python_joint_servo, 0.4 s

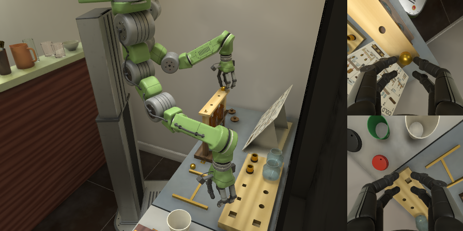R joints 46 -5 40 62 140 119 -25, 369 -502 153, 0 0 -100, -48 88 0, 24, tips 19 -20 146, 18 20 147, -18 20 146, -18 -20 147. L joints -5 -15 53 79 114 153 54, 474 174 280, 6 3 -100, -41 91 0, 33, tips 19 25 147, 18 -25 146, -18 -25 147, -18 25 147. Torso joints 837. Base. Camera 277 -1140 878, -7 86 -51, 100 5 -6
right.servo_j([0.811, -0.090, 0.693, 1.086, 2.438, 2.074, -0.442])
right.gripper.move(0.024)
right.move_thumb(0.019, -0.020, 0.146)
right.move_index(0.018, 0.020, 0.147)
right.move_middle(-0.018, 0.020, 0.146)
right.move_ring(-0.018, -0.020, 0.147)
left.servo_j([-0.079, -0.254, 0.932, 1.383, 1.989, 2.663, 0.943])
left.gripper.move(0.033)
left.move_thumb(0.019, 0.025, 0.147)
left.move_index(0.018, -0.025, 0.146)
left.move_middle(-0.018, -0.025, 0.147)
left.move_ring(-0.018, 0.025, 0.147)
torso.move(0.837)
base.move(0.000, 0.000, 0.000)

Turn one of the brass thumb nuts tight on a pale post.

right.servo_j([0.811, -0.070, 0.647, 1.112, 2.437, 2.074, -0.442])
left.servo_j([-0.081, -0.257, 0.922, 1.386, 1.862, 2.757, 1.748])
left.move_thumb(0.019, 0.024, 0.147)
torso.move(0.841)
